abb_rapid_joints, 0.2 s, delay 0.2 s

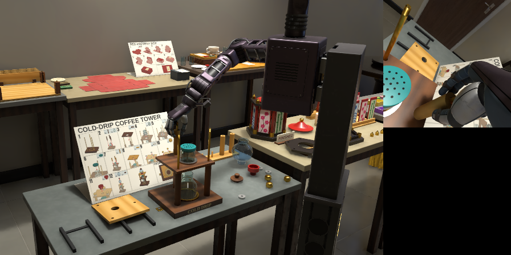R joints 86 39 -116 113 44 -36 49, 458 -35 256, 2 -2 -100, 65 76 0, 22, tips 13 20 105, 20 54 105, 5 56 106, -8 35 48, -18 34 43. Torso joints 793. Base. Camera -187 1229 777, 40 -86 -33, -90 -43 3
MoveAbsJ [85.7,38.7,-116.2,112.5,43.6,-36.2,48.6], vmax, fine, tool0;
g_MoveTo 22.2;
Set_thumb [12.8,20.3,104.9];
Set_index [20.0,53.7,105.1];
Set_middle [5.5,56.4,105.5];
Set_ring [-8.3,34.9,48.3];
Set_little [-17.9,33.9,43.2];
Set_torso [793.0];
Set_base [0.0,0.0,0.0];

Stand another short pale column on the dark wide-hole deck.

g_MoveTo 45.4;
Set_thumb [12.7,10.6,104.9];
Set_index [20.0,67.1,105.1];
Set_middle [5.5,68.9,105.6];
Set_ring [-8.3,33.6,53.8];
Set_little [-17.9,32.8,48.7];
Set_base [0.1,0.2,0.0];
